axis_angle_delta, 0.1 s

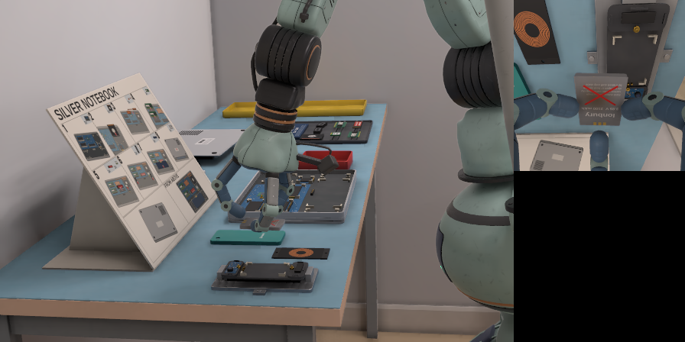R 278 322 76, 26 3 -96, 38 92 13, 36, tips 0 -29 133, 24 17 133, -17 10 130. Base. Camera -124 1361 435, 34 -91 -24, -94 -34 -5

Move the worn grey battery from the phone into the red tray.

position: 2.2 -4.6 0.9; rotation: -0.02 0.09 -1.00 3.1; gripper: 2.3; thumb: 0.0 0.5 -0.3; index: -0.3 -0.9 -0.3; middle: -0.2 0.1 0.0
